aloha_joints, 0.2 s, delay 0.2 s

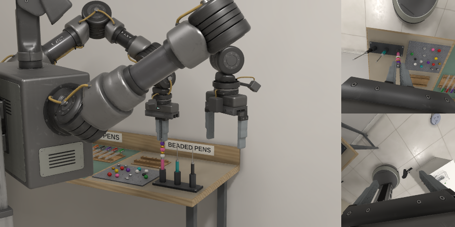R joints 143 46 -128 122 -75 31 158, 428 -346 278, 0 0 -100, 0 -100 0, 110. L joints 124 5 -133 96 -48 30 -161, 543 102 169, 0 0 -100, -34 94 0, 11. Torso joints 669. Camera -478 -1349 640, 58 79 -21, 81 -59 -1
[2.156, 0.091, -2.321, 1.673, -0.831, 0.517, -2.812, 0.10, 2.501, 0.808, -2.231, 2.126, -1.318, 0.546, 2.749, 1.00, 0.669]

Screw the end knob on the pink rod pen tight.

[2.155, 0.094, -2.321, 1.675, -0.832, 0.515, -2.806, 0.23, 2.500, 0.808, -2.231, 2.126, -1.318, 0.546, 2.750, 1.00, 0.669]
